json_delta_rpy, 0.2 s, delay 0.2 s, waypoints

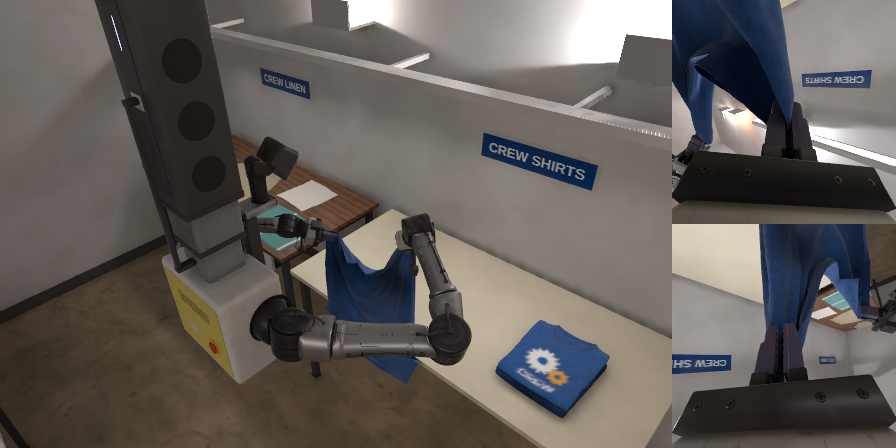R 543 -190 607, 38 44 -82, -79 61 -3, 5. L 553 188 470, 72 -60 -36, 69 66 28, 4. Base. Camera -421 -966 1529, 54 63 -55, 73 -68 -7

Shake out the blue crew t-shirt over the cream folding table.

{"right": {"position": {"x": -0.4, "y": -16.5, "z": -49.5}, "rotation": {"roll": -3.0, "pitch": 3.0, "yaw": 6.9}, "grip": 0.00}, "left": {"position": {"x": -1.0, "y": 26.3, "z": 25.2}, "rotation": {"roll": -0.1, "pitch": 8.5, "yaw": -3.0}, "grip": 0.07}, "base": {"forward": 0.4, "left": 0.0, "turn_left": 0.0}}
